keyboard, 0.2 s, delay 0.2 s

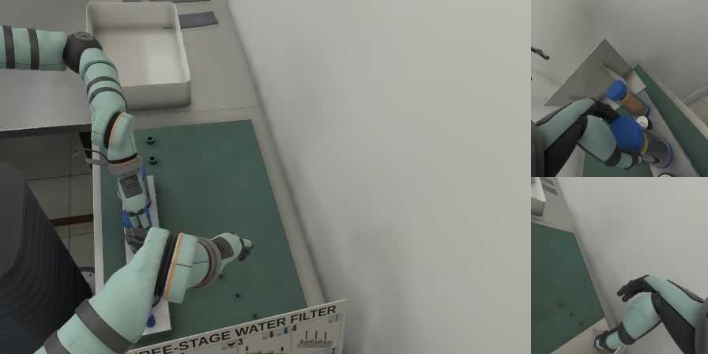R 12 625 256, 0 100 0, 75 0 66, 66, tips 13 0 105, 18 79 105, 3 78 105. L -170 793 424, -1 100 1, -49 -1 87, 51, tips 14 -6 105, 17 -70 105, 3 -70 105. Base. Camera 985, 11 81 57, 99 -14 0

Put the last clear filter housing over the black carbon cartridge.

L> a1 e22 x15
